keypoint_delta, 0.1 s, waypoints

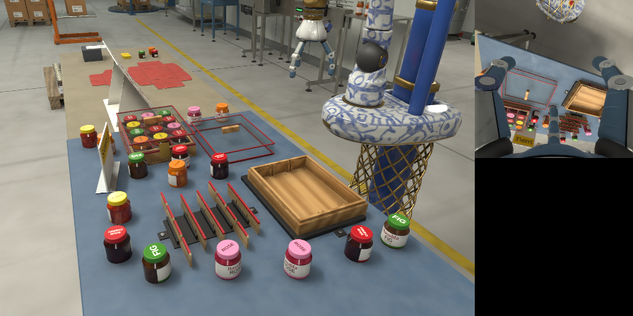R 226 300 1106, 0 100 0, 26 0 -97, 131, tips 0 -73 147, 63 37 147, -63 37 147. Base. Camera 545, 1 49 87, 100 -2 0

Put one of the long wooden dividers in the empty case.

R498500500507499474494499527t500511500i485492500m515492500
